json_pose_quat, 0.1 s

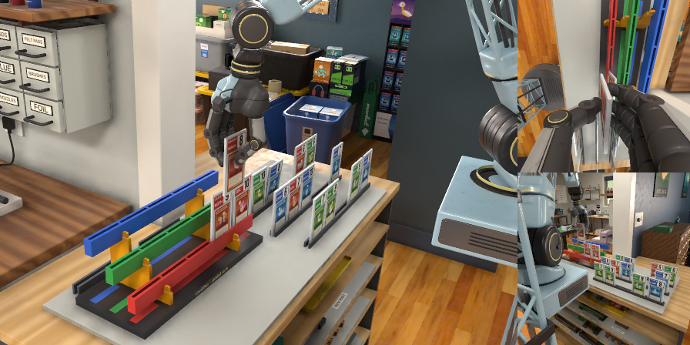R 599 290 310, 9 -1 -100, 99 -8 9, 0, tips 0 -13 175, 30 10 178, 0 10 178, -30 10 178. Base. Camera 92 1245 743, 39 -83 -40, -89 -45 5
{"arm": {"position": [0.599, 0.290, 0.310], "rotation": [0.033, 0.736, 0.676, 0.029], "gripper": 0.000, "thumb": [0.000, -0.013, 0.175], "index": [0.030, 0.010, 0.178], "middle": [0.000, 0.010, 0.178], "ring": [-0.030, 0.010, 0.178]}, "base": [0.000, 0.000, 0.000]}

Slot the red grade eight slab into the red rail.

{"arm": {"position": [0.631, 0.335, 0.333], "rotation": [0.038, 0.734, 0.677, 0.033], "thumb": [0.000, 0.016, 0.159], "index": [0.030, -0.005, 0.171], "middle": [0.000, -0.007, 0.170], "ring": [-0.030, -0.006, 0.171]}}
